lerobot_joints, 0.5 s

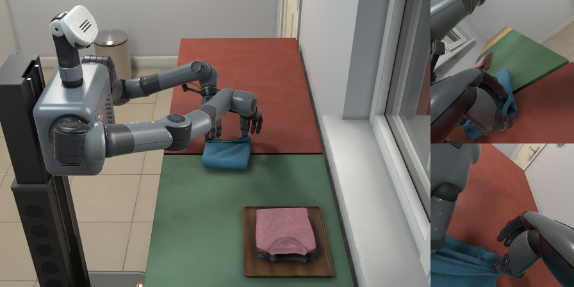R joints 86 -5 -81 48 89 -43 -5, 572 289 45, 0 -1 -100, 31 95 -1, 34, tips 17 22 123, 26 72 125, 6 72 125, -15 73 121. L joints -5 44 13 116 97 -91 -61, 428 290 44, 4 -24 -97, -15 96 -25, 34, tips 17 -22 123, 26 -72 125, 6 -72 124, -15 -72 121. Torso joints 648. Base. Camera 507 -1435 1224, -3 81 -58, 100 2 -1
{"right_j1.pos": 86.1, "right_j2.pos": -4.6, "right_j3.pos": -80.7, "right_j4.pos": 47.8, "right_j5.pos": 89.2, "right_j6.pos": -42.9, "right_j7.pos": -4.6, "right_grip.pos": 35, "right_thumb_x.pos": 16.9, "right_thumb_y.pos": 21.9, "right_thumb_z.pos": 123.4, "right_index_x.pos": 25.8, "right_index_y.pos": 72.1, "right_index_z.pos": 124.9, "right_middle_x.pos": 5.6, "right_middle_y.pos": 72.3, "right_middle_z.pos": 124.6, "right_ring_x.pos": -14.9, "right_ring_y.pos": 72.5, "right_ring_z.pos": 121.0, "left_j1.pos": -4.9, "left_j2.pos": 44.3, "left_j3.pos": 12.6, "left_j4.pos": 116.4, "left_j5.pos": 96.8, "left_j6.pos": -90.8, "left_j7.pos": -61.3, "left_grip.pos": 35, "left_thumb_x.pos": 16.6, "left_thumb_y.pos": -21.7, "left_thumb_z.pos": 123.4, "left_index_x.pos": 25.8, "left_index_y.pos": -72.3, "left_index_z.pos": 124.7, "left_middle_x.pos": 5.6, "left_middle_y.pos": -72.3, "left_middle_z.pos": 124.3, "left_ring_x.pos": -14.9, "left_ring_y.pos": -72.5, "left_ring_z.pos": 120.8, "t1.pos": 648.1, "forward.pos": 0.0, "left.pos": 0.0, "turn_left.pos": 0.0}

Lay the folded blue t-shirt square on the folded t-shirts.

{"right_j1.pos": 90.0, "right_j2.pos": -0.5, "right_j3.pos": -85.7, "right_j4.pos": 55.8, "right_j5.pos": 85.1, "right_j6.pos": -41.6, "right_j7.pos": 12.5, "right_grip.pos": 41, "right_thumb_x.pos": 16.9, "right_thumb_y.pos": 18.9, "right_thumb_z.pos": 123.4, "right_index_x.pos": 25.9, "right_index_y.pos": 74.8, "right_index_z.pos": 124.9, "right_middle_x.pos": 5.6, "right_middle_y.pos": 74.8, "right_middle_z.pos": 124.6, "right_ring_x.pos": -14.7, "right_ring_y.pos": 74.3, "right_ring_z.pos": 120.9, "left_j1.pos": -10.2, "left_j2.pos": 43.5, "left_j3.pos": 16.4, "left_j4.pos": 124.9, "left_j5.pos": 91.1, "left_j6.pos": -84.4, "left_j7.pos": -48.7, "left_grip.pos": 41, "left_thumb_x.pos": 16.6, "left_thumb_y.pos": -18.7, "left_thumb_z.pos": 123.4, "left_index_x.pos": 25.7, "left_index_y.pos": -74.0, "left_index_z.pos": 124.7, "left_middle_x.pos": 5.6, "left_middle_y.pos": -74.8, "left_middle_z.pos": 124.3, "left_ring_x.pos": -14.8, "left_ring_y.pos": -75.0, "left_ring_z.pos": 120.8, "t1.pos": 646.9, "forward.pos": 0.1, "left.pos": 0.0, "turn_left.pos": 0.0}
